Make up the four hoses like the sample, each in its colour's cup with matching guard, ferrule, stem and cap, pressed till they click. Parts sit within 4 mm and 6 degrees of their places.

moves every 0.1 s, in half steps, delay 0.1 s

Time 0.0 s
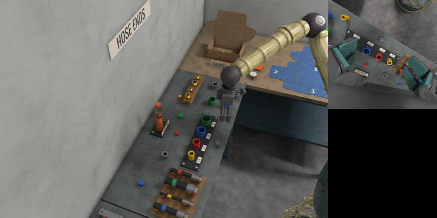C546 R568774509500600501484501401112e669696569

hold
R500496500
R500486500e500488500
R500474497e500472500
R500460497e500460500
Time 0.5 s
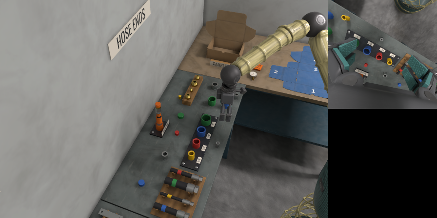C546 R567771509500600501484501401112e669693569

R501452499e501456499
R500446500e503454497
R500452500e501458499
R500458497e500460500
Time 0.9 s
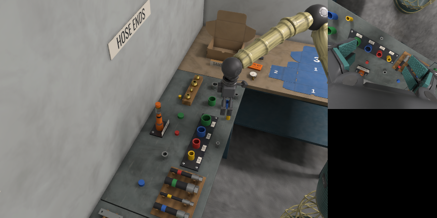C546 R568761509500600501484501401112e670684569

R500460497e500460500
R500462500e499460501
R500458500e500458500
R500458500e500458500
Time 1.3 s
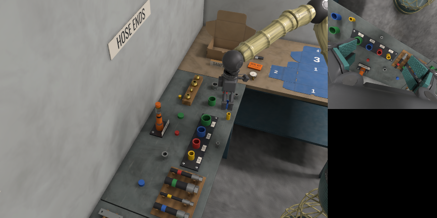C546 R568751509500600501484501401112e670675569

R500458497e500458500
R500458497e500458500
R499458499e500458500
R500462500e500460500
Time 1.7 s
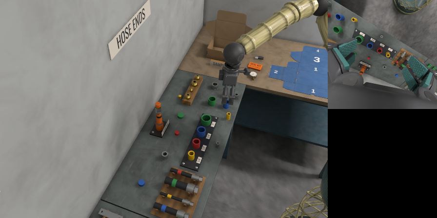C546 R567743509500600501484501401112e670666569

R501462499e500460500
R501464499e499462501
R500470500e497464503
R499482499e497476503
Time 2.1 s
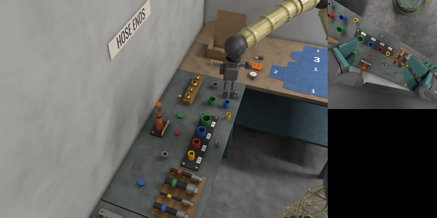C546 R568735509500600501484501401112e669657569

hold
hold
hold
hold
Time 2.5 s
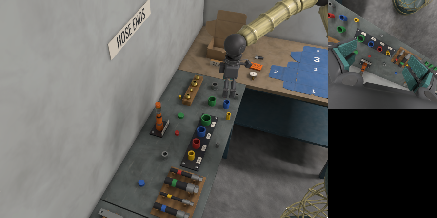C546 R567735509500600501484501401112e669656569

hold
B503500498
B515500492
B530500484
B541499477
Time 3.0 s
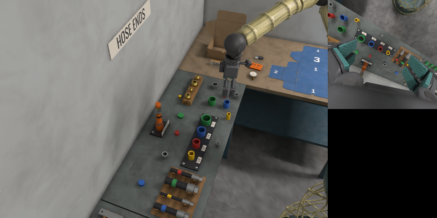C546 R566734511499600501483501402112e666656571

R493506504 B543499475
B538499479
R507494496 B526500486
hold
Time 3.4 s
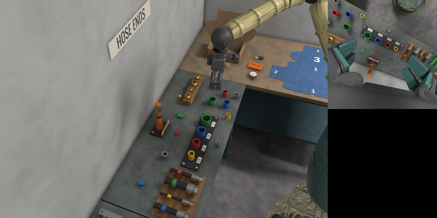C546 R555735525500600500476500403112e661656577

hold
hold
hold
hold
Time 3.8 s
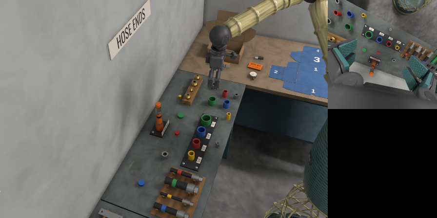C546 R555734525500600501476501403112e661656577

hold
hold
R493514482500500500460
R480534463500502497460
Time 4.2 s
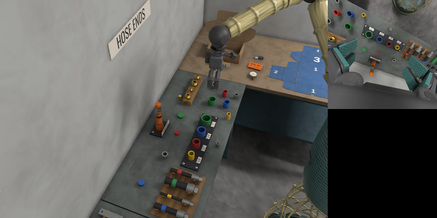C546 R554735525500600501476501403112e659656576

R467554448500502494460
R462562436497502494460e421500469
R462566431497504494464e415506466
R462568431499504496500e412506461
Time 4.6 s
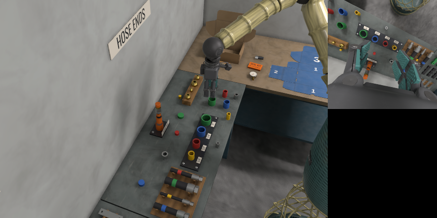C546 R547747513504600500474501403052e643655569

R459568428499504496500e411508456
R459566425497504494500e411512454
R459564425e414516454
R457562427497502497500
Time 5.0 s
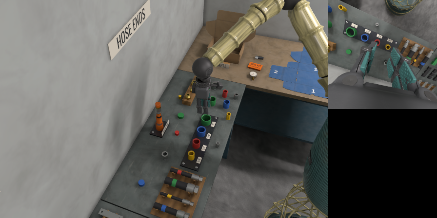C546 R538761498508600499471501404037e623657558

R455554424496504496500
R452548418497504494500e416524439
R452542415499504496500e421528441
R452540415499504496500e423532438
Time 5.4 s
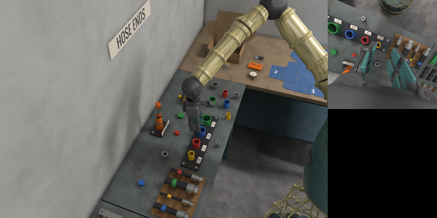C546 R528773481512599497469501405037e604662545

R455546421496504496500
R456556425496504496500
R457564427496502496500e431548442
R459566428499502496500e432556444
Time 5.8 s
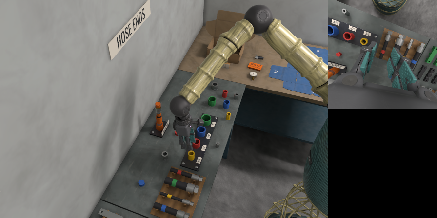C546 R517786462517598494466500406037e588671532

R460568429499504496500
R460570432497504497500
R460570432497504497500
R460570432496504496500e449570444
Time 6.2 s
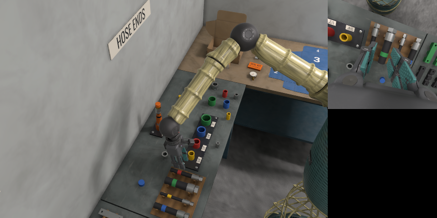C546 R509799449520598493464501407037e575684518

R462572434496504496500e450578445
R463570438497502497500e456574445
R470554451499502499500e467556451
R479536465e480538466
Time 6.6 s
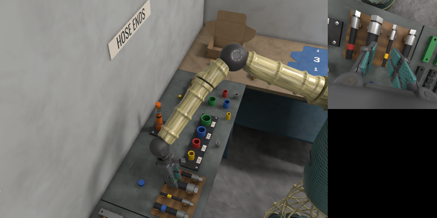C546 R501814435524597491463500407037e566699506

R489518483
hold
hold
R501498501500500500500
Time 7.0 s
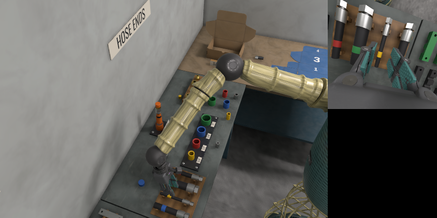C546 R499818432524597490462500408037e565702504

hold
R500502500
R500518500
R499538501
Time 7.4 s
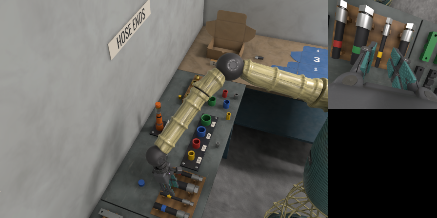C546 R499819432524597490462500407037e564703504

R499552501
R497556500
R500554500e490540496
R500544500
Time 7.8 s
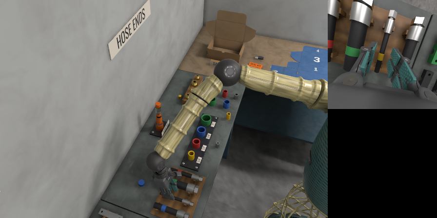C546 R498832432524597490462500407037e562710502

R501536499
R501528499
R501518499
R500508500
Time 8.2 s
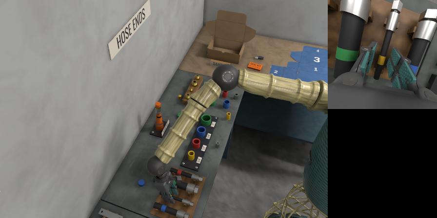C546 R499837432524597490462500407037e561715501

hold
R500498500500500500463
R500498500
hold
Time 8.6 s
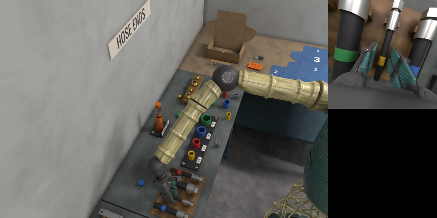C546 R498838432524597490462500407016e561715501

hold
R500496500
R500476500
R500452500499498501500
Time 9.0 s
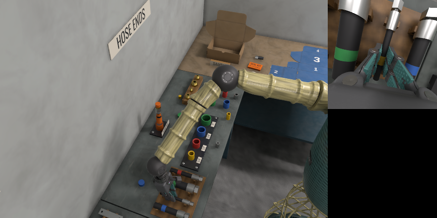C546 R498836432524597490462500407014e561713502

R500442500496492510500e513458524
R501444499493486518500
R500448500492482523500
R497448500490480524500
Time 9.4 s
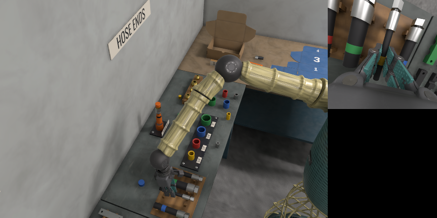C546 R498824432513598488471492404014e565702507

R499446499490478527500
R500446503489478528500e528452545
R501446507489478528500e533456552
R504446513490480527500e534458554
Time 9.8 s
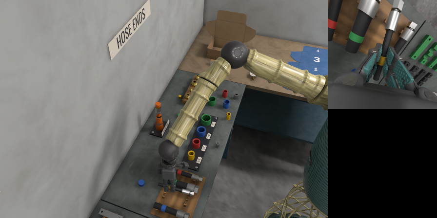C546 R498813433495598481491481402014e571691516

R507446518490480527500e538456555
R511448523489478528500e543458559
R516454530489478528500e545464562
R518458538489480528500e548468568
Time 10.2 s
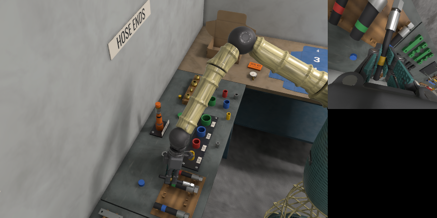C546 R500802438478593472512474404014e581682528

R521466544490480527500e550476569
R523472548492480528500e552478569
R526480551490480530500e552482566
R527482552490480530500e552482561
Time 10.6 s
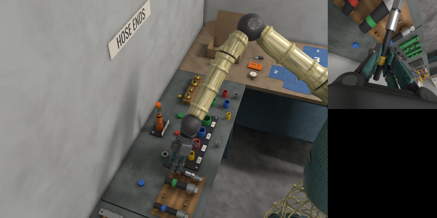C546 R505795448463584461532472410014e592676542

R526490551492482525500e545482545
R523496545493486521500e537490540
R521498541493486521500e540526568
R524500544492486523500e550570606
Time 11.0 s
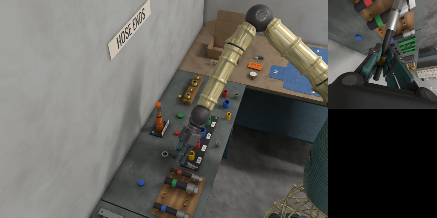C546 R510794458454574451548474416014e601676554

R527500552490486524500e563596624
R528496559490484527500e577604624
R530496561492484531500e584598609
R533498561490484533500
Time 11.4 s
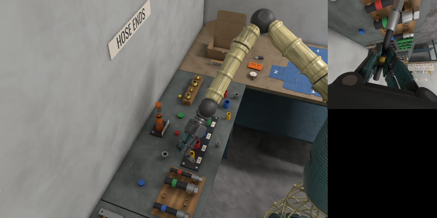C546 R517794470447561441562480424014e617697580

R533498561489482531500
R533498564489484531500
R533498564487484533500
R530504558487484533500
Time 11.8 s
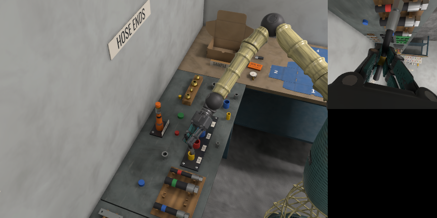C546 R524793484443542430574490434014e636711594

R527512552487486530500e564568538
R517530534492490523500e541570527
R507540516494494514500e511556511
R500530503
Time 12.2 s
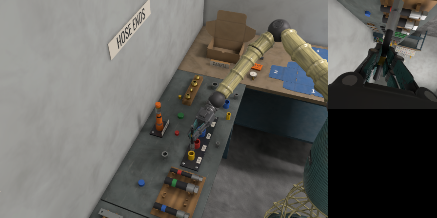C546 R528799492443527422580499441014e644724600

R499512499
hold
hold
hold
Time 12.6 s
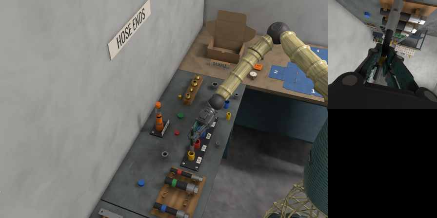C546 R528801492443526422580500440014e644725600

hold
R500498497
R499498496
hold
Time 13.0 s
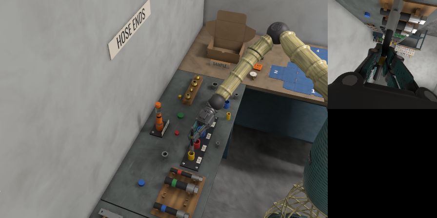C546 R528800491443526422580500441014e643725600

hold
hold
R500508497
R499518496
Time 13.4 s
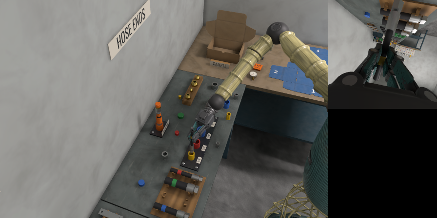C546 R528801491443527422580500441014e643725599

R499522496
R500522497501500501500
R501522499
R501528499
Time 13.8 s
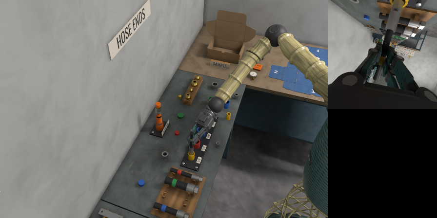C546 R527806491443527423580500441014e642729599

R500538497
R499538499
R500530500e497526500
R501520499
